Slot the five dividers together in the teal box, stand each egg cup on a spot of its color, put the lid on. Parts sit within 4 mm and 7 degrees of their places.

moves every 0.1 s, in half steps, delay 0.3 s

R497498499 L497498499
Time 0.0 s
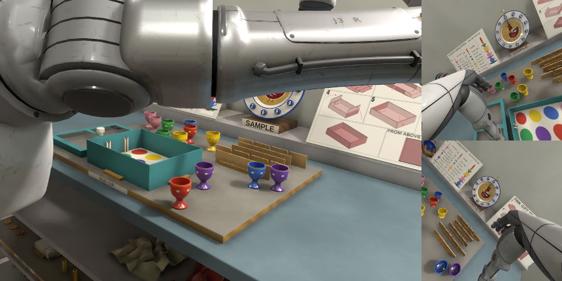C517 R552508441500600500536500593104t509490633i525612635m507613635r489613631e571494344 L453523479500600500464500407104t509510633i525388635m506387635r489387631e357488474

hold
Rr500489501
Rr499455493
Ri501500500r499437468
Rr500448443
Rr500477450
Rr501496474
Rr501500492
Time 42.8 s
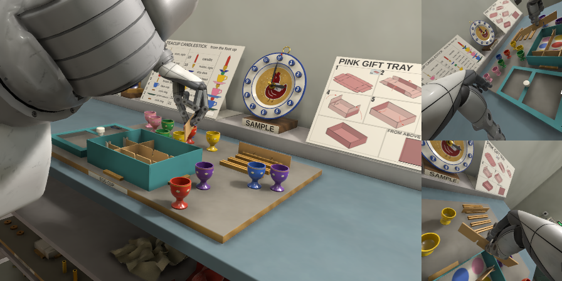C517 R490550462507600495599493492000t518544634i526559635m506558635r489547560e507452414 L395540522500600500407500463104t509510633i525388635m506387635r489387631e307496455

R439500482497536499500t499515494
R441500483497534499500t499515494
R448502484498530501500t499514495
R468512488498520501500t499514495
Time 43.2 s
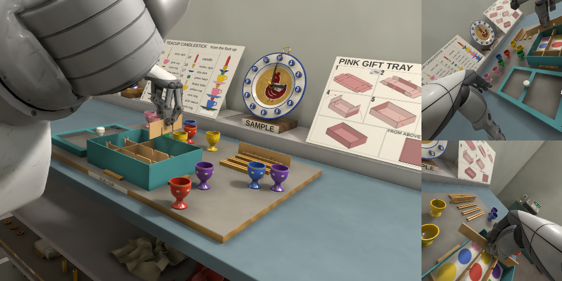C517 R477550459507599492594490468000t518544634i526559635m506558635r489547560e496456420 L395540522500600500407500463104t509510633i525388635m506387635r489387631e307496455

R486520493498512501500t499514495
R496516497t499515494
Rt499515494
R500500496t499515494
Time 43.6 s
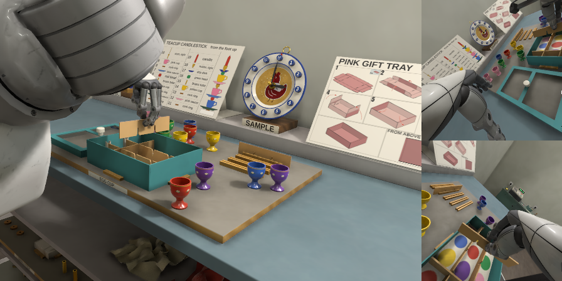C517 R464551456505599488583489446000t517544634i526559635m506558635r489547560e490461424 L395540522500600500407500463104t509510633i525388635m506387635r489387631e307496455

Rt499514495
Rt499514495
Rt499514495
Rt499515494
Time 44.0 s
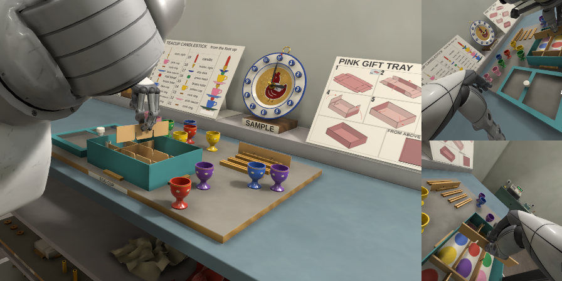C517 R464553456505599487582489444000t518544634i526559635m506558635r489547560e490463425 L396540522500600500407500463104t509510633i525388635m506387635r489387631e307496455

Rt499515494
R503498496t499515494
Rt499514495
Rt499514495
Rt498514495
Rt498515494
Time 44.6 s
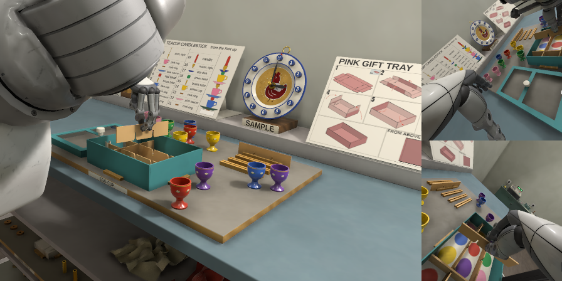C517 R464553456505599488582489444000t518544634i526559635m506558635r489547560e490463425 L395540522500600500407500463104t509510633i525388635m506387635r489387631e307496455

Rt498515494
R503500496501500502500t498515494
R504504498504502505500t498514495
R504506498506504508500t498514495
R504504498506504508500t498514495
R504506498503504505500t498515494
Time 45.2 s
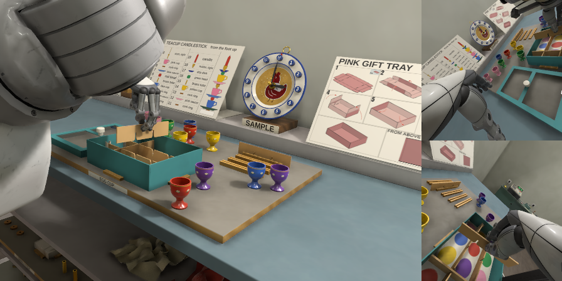C517 R464554456504599488582490444000t518544634i526559635m506558635r489547560e491463424 L395540522500600500407500463104t509510633i525388635m506387635r489387631e307496455

R504510498t498515494
R502512499501500502500t498515494
R502510499t498514495i498492497
R502508499502500499500t498514495
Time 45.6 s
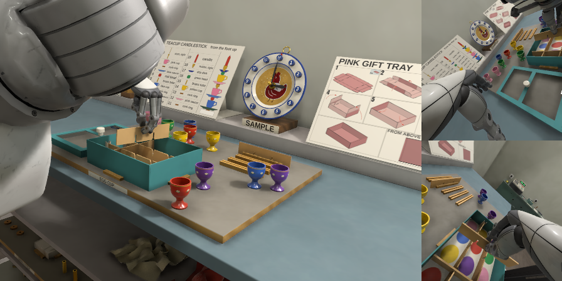C517 R464555456499600491581495441000t518544634i526559635m506558635r489547560e494463424 L396540522500600500407500463104t509510633i525388635m506387635r489387631e307496455

R501506497505500496500t498514495
R499504494508500494500t498515494
R499504494508500494500t498515494
R499508494505500496500t498515494e486500502
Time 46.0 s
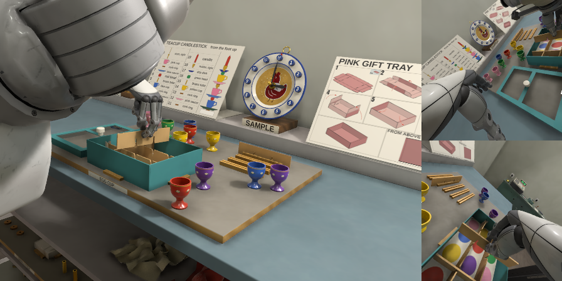C517 R465558456499600491581496441000t517544634i525558635m506558635r489547560e494465424 L395540522500600500407500463104t509510633i525388635m506387635r489387631e307496455

R500514496504500498500t497514495
R500520496t497514495
R501524497t497514495
R501524497t497515494
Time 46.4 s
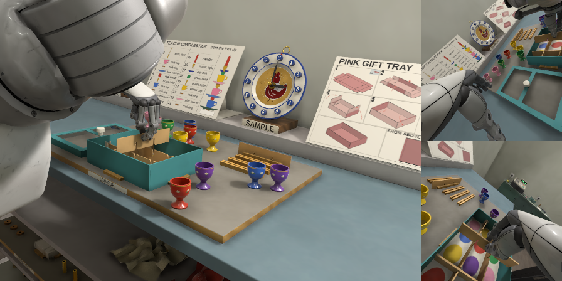C517 R464559456503600496581495441000t517544634i525558635m506558635r489547560e492464425 L395540522500600500407500463104t509510633i525388635m506387635r489387631e307496455

R501520497t497515494
R501516497t497515494
R501514497t497514495
R501514497t497514495
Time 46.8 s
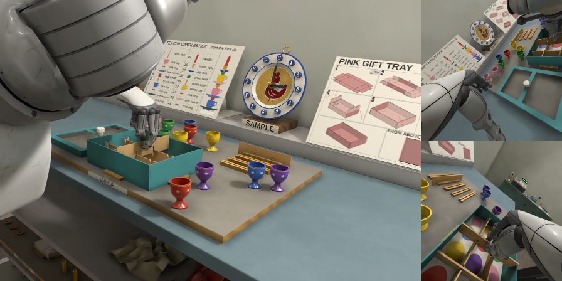C517 R464565456503600497580496441000t517544634i525558635m506558635r489547560e491466426 L396540522500600500407500463104t509510633i525388635m506387635r489387631e307496455

R501518497t497514495
R501518497t497515494
R501516497t497515494
R501512497t497515494
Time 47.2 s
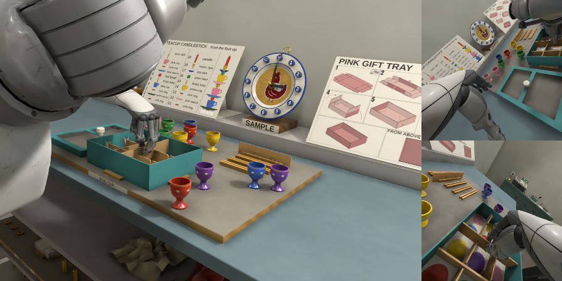C517 R464568456503600497580496441000t517544634i525558635m506558635r489547560e491469427 L395540522500600500407500463104t509510633i525388635m506387635r489387631e307496455

R501508497t497515494
R501506497t496514494
Rt496514495
Rt496514495
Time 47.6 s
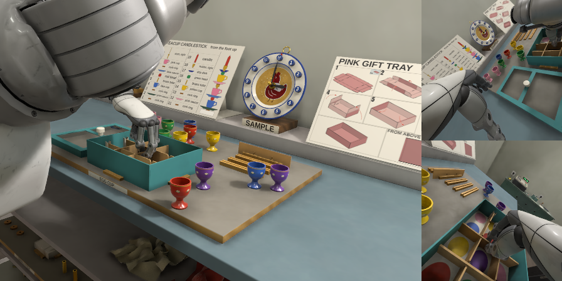C517 R464572456503600497580496441000t517544634i525558635m506558635r489547560e491472428 L395540522500600500407500463104t509510633i525388635m506387635r489387631e307496455

Rt496515495m500495498
Rt496515495
R503504496t498507498i499496499m500497499
R503502496t500499500i500499500m499500500
Ri500501500
Rm500501500
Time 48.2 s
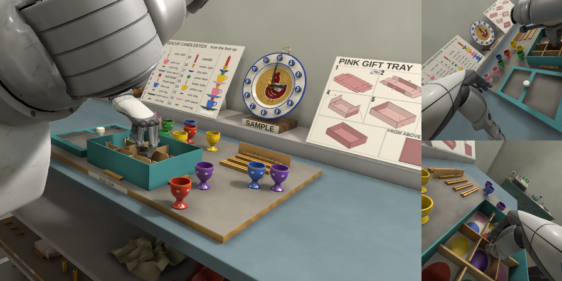C517 R464572456503600497580496441000t517544634i525558635m507558635r489547560e491472428 L395540522500600500407500463104t509510633i525388635m506387635r489387631e307496455

Rt500500499i500501500m500501500
Ri500502500m500502500
R500488496t499496500i500504500m500504500
R501472497
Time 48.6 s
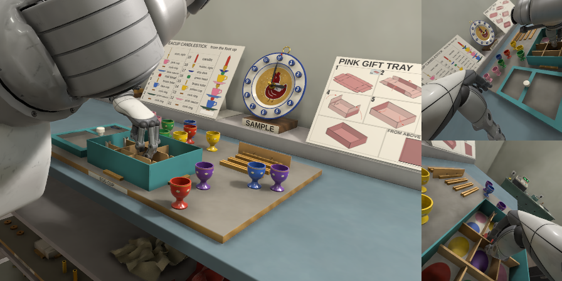C517 R464572456503600497580496441001t517542634i525559635m506559635r489547560e491472428 L396541522500600499407500463104t509510633i525388635m506387635r489387631e307496455

R501448497r500499502
R501424497t500498500m500502500r500498506
R514420502500492500500i500501500r500497507e506450480
R537436509500480500500r500498507e516454477
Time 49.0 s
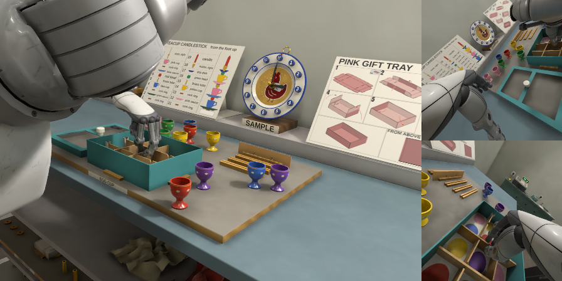C517 R464568456503600497581496441008t517538634i525563635m506563635r489547560e491470427 L395540522500600500407500463104t509510633i525388635m506387635r489387631e307496455

R558462515500470500500r500499505
R567488520500464500500
R569502521500462500500r500500502
R568504519501462502500
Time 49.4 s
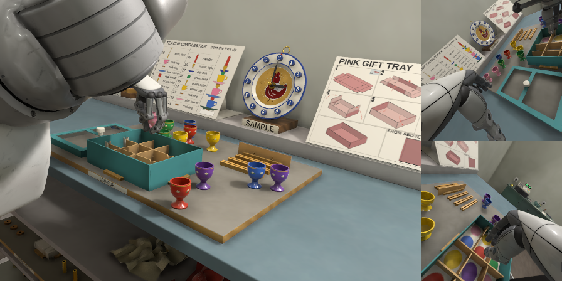C517 R469554457503600498586496449011t516537634i525564635m506564635r489544569e494459422 L395540522500600500407500463104t509510633i525388635m506387635r489387631e307496455

R568504519503462501500
R570504518502462499500
R571506520500462500500
R569506521501464502500
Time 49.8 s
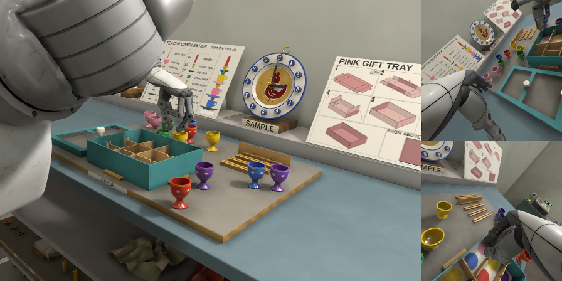C517 R482554462503600498596497472011t516537634i525564635m506564635r489544571e503456418 L396541522500600499407500463104t509510633i525388635m506387635r489387631e307496455

R568506519503464501500e544496475
R570504518503462501500e543496473
R570504518500462500500
R568504519500462500500
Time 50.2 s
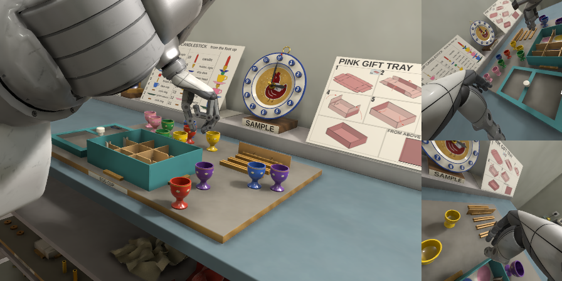C517 R497555467502600499600498500011t516537634i525564635m506564635r489544571e514455412 L395540522500600500407500463104t509510633i525388635m506387635r489387631e307496455

R569506521501462502500
R571506520503462501500
R571504520503462501500
R569504521501462502500
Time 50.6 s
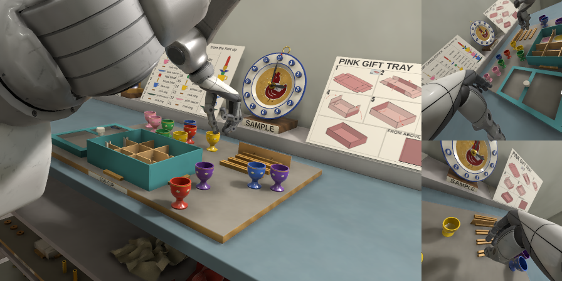C517 R512556471502600499596499528011t516537634i525564635m506564635r489544571e524454406 L395540522500600500407500463104t509510633i525388635m506387635r489387631e307496455

R569504521501462502500
R571504520501462502500
R568508519501464502500
R561516518503468501500
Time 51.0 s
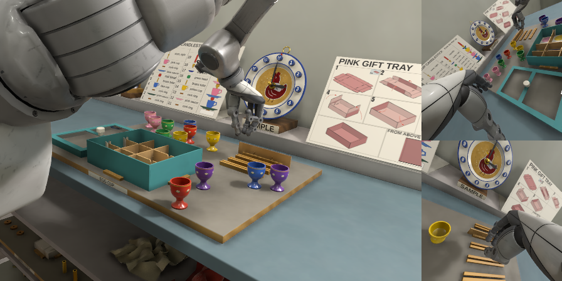C517 R529558477501600499582500558011t516537634i525564635m506564635r489544571e536457398 L395540522500600500407500463104t509510633i525388635m506387635r489387631e307496455

R545522512503476501500
R524526504501488502500
R507522501501496502500e501518511
R500512500
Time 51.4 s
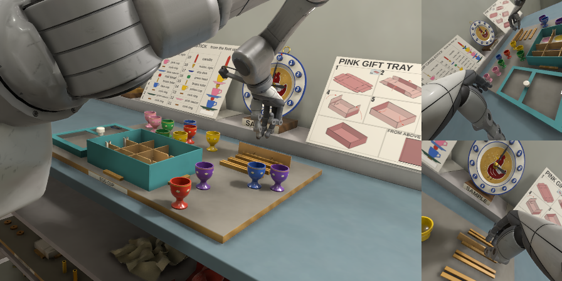C517 R543561481500600499564500577011t516537634i525564635m506564635r489544571e545463391 L396540522500600500407500463104t509510633i525388635m506387635r489387631e307496455

hold
hold
hold
hold
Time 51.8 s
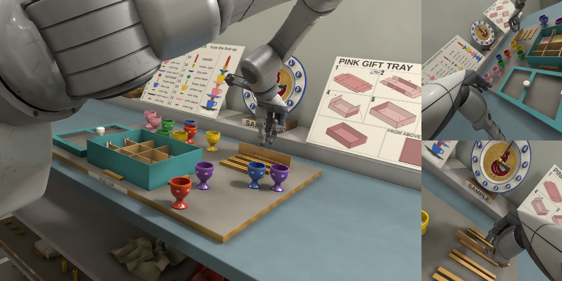C517 R545565482500600499561501579011t516537634i525564635m506564635r489544571e547466391 L396540522500600500407500463104t509510633i525388635m506387635r489387631e307496455

Li499500500m500507500r500502500
Li496500500m499528494r499521500
Li493500500m499554474r499555485
Li493500500m500554451r500562458
Lm501532458r501542444
Lm501510477r502514459
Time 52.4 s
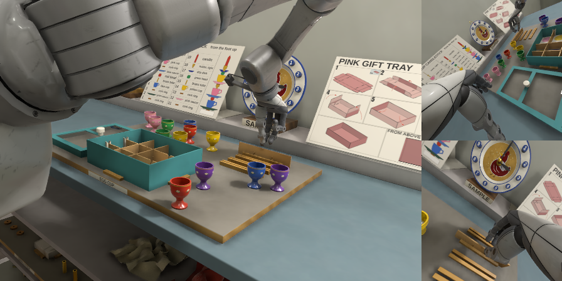C517 R545565482500600499562501579011t516537634i525564635m506564635r489544571e547466391 L396540522500600500407500463101t509510633i523388635m506399634r488394632e307496455

Lm501502492r501502482
Lm500501494r500500494
R501502497 Lm500500496r500500498
R500514496502500499500
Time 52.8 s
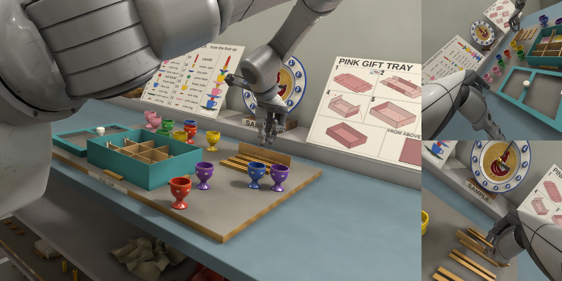C517 R545565482500600499562501579011t516537634i525564635m506564635r489544571e547466391 L396540522500600500407500463074t509510633i517388634m506452586r489457577e307496455

R500526496
R498528496
R499524498t500501500i500499500
R499518498t501504500i500496500m501496500
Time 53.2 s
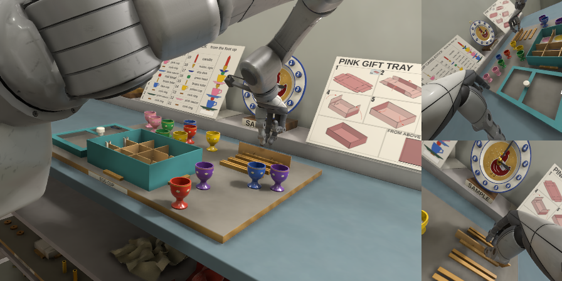C517 R545566482500600500562500579011t516537634i525564635m506564635r489544571e547467391 L396540522500600500407500463074t509510633i517388634m507453580r489457572e307496455

R499510498
Ri500496500m500496500
Rt500503500i500496500m500496500
Ri500496500m500496500
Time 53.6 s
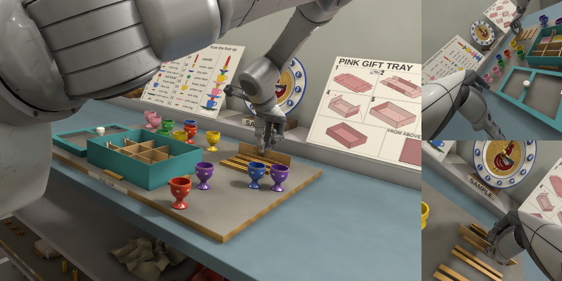C517 R545572482500600500562500579008t517538634i525563635m506563635r489544571e547469393 L396540522500600500407500463074t509510633i517388634m507453580r489457572e307496455

Rt500503500i500495500m500496500
Rt500503499i500499499m500499499
Rt501509497i499497498m499498498r500500497
Rt502515494i498495497m499495497
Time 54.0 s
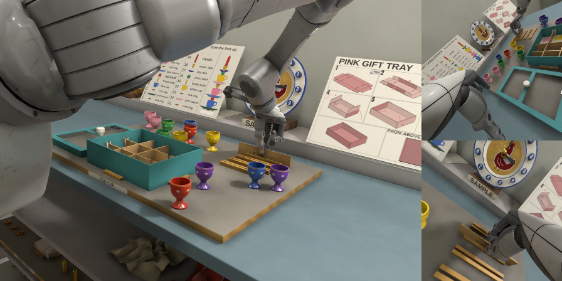C517 R545572482500600500562500579001t517541634i526558636m507558635r489544571e547470393 L396540522500600500407500463074t509510633i517388634m507453580r489457572e307496455

R500496496t501514494i498493497m499494497r500500497 Lt501496501i500507502
R500482496t501513495m500493497r500500497 L506498499t501493501i500510502
R501462497t501513495r500500497 L512500503t502491501i500512501
R499440498t501513495r500500497 L519502507t502490500i500511500
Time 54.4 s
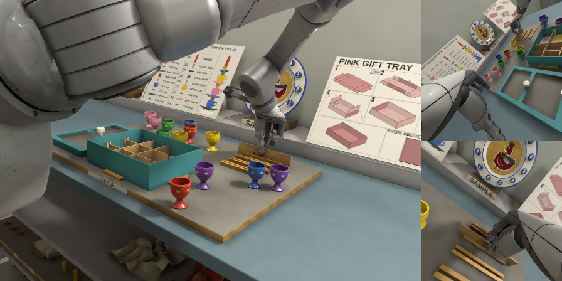C517 R545572482500600500562500579000t517543634i525558635m506558635r489544569e547470393 L396540522500600500407500463074t509510633i517388634m507453580r489457572e307496455

R496424497500502500500t501513495m499494497r500501497 L525504510t502491500i500509500
R487416491500508500500t501513495r500501497e489456485 L531506514t502491500i500509500
R473422484499516498500t501513495r500501497 L537508518t502491500i500510500
R456450477501528497500t501513495 L543508522t502490500i500508500
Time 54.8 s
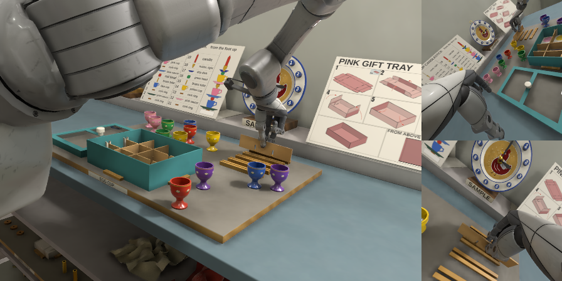C517 R545567482500600500562500579000t517543633i525558635m507557635r489544566e547466390 L397541523500600499407500463059t510501634i517400636m507453580r489457572e309496457

R444482471501536497500t500513495r500501498 L547510524t501492500i499503500
R439498469498538496500t500513495 L549510525t501497500i500502500
R438500467497538495500t500513495r500502499 L549510525t500499500
R437500465497538495500t500513495 L551510525t500499500
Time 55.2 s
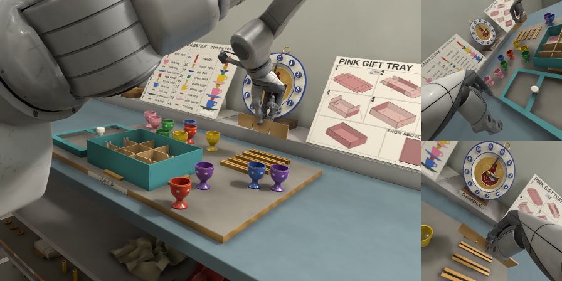C517 R539550479501600501571499571000t517543633i525558635m506557635r489545562e543456388 L406543528500600499407500463039t512488634i517414636m507453580r489457572e317499462

R437500465498538496500t500513495 L550510523t499500500i500503500
R438500467498540496500t500513495 L549510524t500494499i500508499m500500498r500500498
R438502467498540496500t500513495 L549510525t500499500i499499500m501500500r500500499
R436502468498538496500t500513495e442500545 L551510525i500497500m500500501r500500501
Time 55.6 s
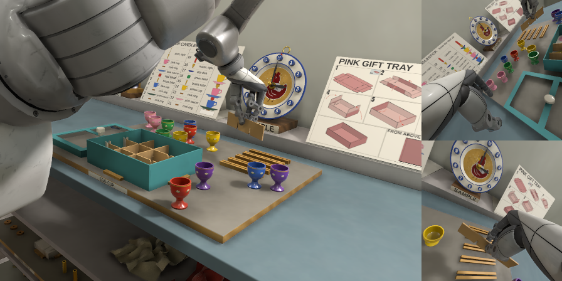C517 R528550473504600500586497551000t517543633i525558635m506557635r489547560e534450395 L415545533500600499407499463034t513484634i516415636m507453580r489457572e328502468

R436500468498538496500t500513495 L550510523m500500501r500500501
R438500467496540497500t500513495 L549508524
R438500467496540497500t500513495 L550508523e570504513
R438502467496538497500t500513495 L551510525e573504510
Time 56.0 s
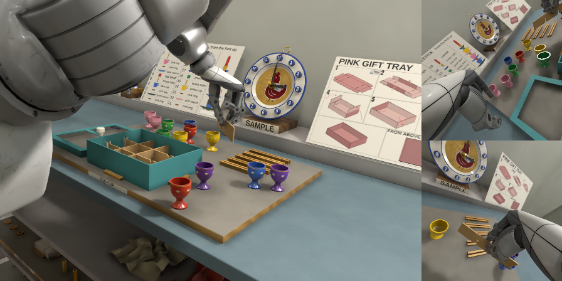C517 R515550466506600499597494524000t517543633i525558635m506557635r489547560e523448403 L426548539500600499407499463030t513482634i516418636m507453580r489457570e340505472

R438502467496538497500t500513495 L551510525e576506506
R438502467495538498500t499513495 L550510523503500501500e580502505
R439500469496540500500t499513495 L548508522
R438500467497540499500t499513495 L540514519
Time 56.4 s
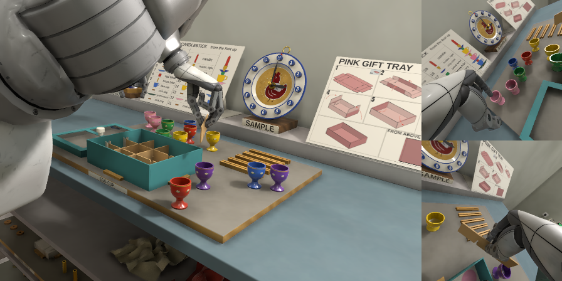C517 R500549459508600495599492493000t517543633i525558635m506557635r489547560e512449410 L438551546500600499407500463033t513483634i516416636m507453580r489457571e354505475

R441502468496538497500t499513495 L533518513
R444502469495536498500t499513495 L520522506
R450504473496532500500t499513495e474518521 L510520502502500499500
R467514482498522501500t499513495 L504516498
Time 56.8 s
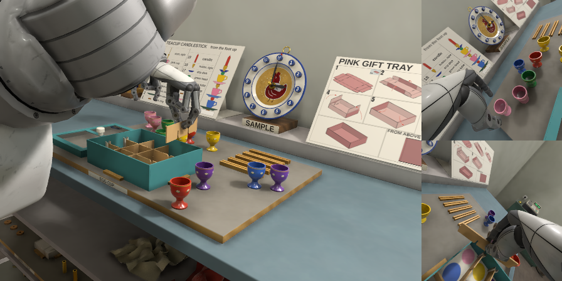C517 R486549452507599491593490465000t517543633i525558635m506557635r489547560e504452415 L448554551500600499407499463033t513483634i516416636m507453580r489457571e370506475

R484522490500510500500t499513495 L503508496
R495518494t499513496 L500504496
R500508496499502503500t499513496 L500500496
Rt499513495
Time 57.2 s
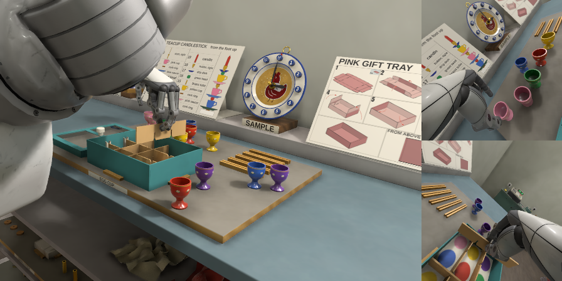C517 R476551447506599487583487445000t517543633i525558635m506557635r489547560e499455419 L451559553500600500407500463033t513483634i516416636m507453580r489457571e375508475

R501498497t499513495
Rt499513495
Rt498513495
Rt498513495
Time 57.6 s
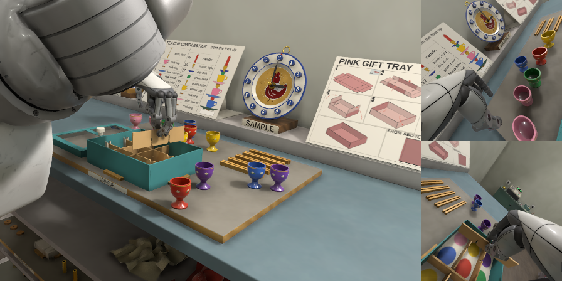C517 R475554447505599486582488444000t517543634i525558635m506557635r489547560e499457420 L451560553500600500407500463033t513483634i516416636m507453580r489457571e375508475

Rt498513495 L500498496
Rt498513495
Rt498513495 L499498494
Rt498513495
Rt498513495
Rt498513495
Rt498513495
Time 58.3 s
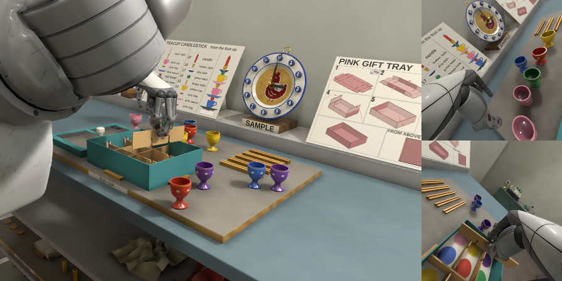C517 R475553447505599486582488444000t517543634i525558635m506557635r489547560e499457420 L451560553500600500407500463033t513483634i516416636m507453580r489457571e375508475

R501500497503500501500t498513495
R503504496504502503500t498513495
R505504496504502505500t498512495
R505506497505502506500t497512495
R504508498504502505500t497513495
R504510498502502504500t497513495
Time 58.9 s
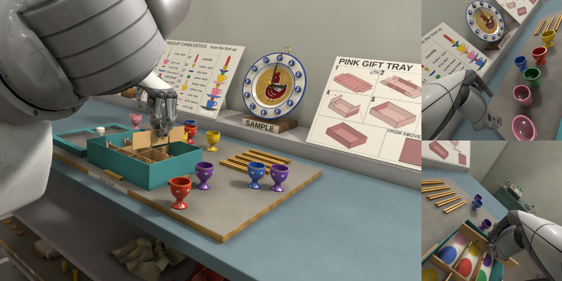C517 R475554447505599487582489443000t517543634i525558635m506557635r489547560e500457420 L451560553500600500407500463033t513483634i516416636m507453580r489457571e375509475

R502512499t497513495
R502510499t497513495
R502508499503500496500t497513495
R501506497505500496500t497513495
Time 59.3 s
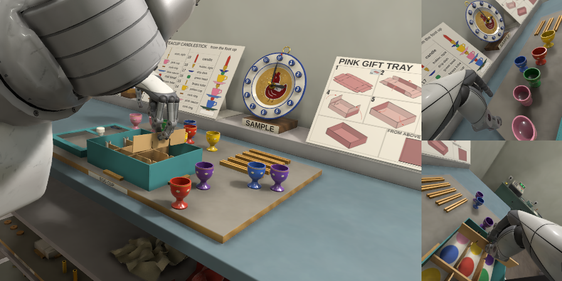C517 R476556447501599490581493442000t517543633i525558635m506557634r489547560e502457419 L451560553500600500407500463033t513483634i516416636m507453580r489457571e375509475

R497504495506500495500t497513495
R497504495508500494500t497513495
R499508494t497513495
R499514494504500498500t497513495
